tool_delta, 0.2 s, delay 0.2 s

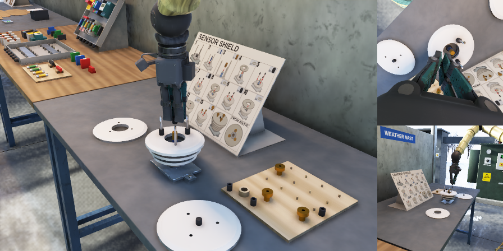R -34 376 852, 2 100 5, 30 -5 95, 7. Camera 555, 0 43 90, 100 0 0

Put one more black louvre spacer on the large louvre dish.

R499500506500500500493
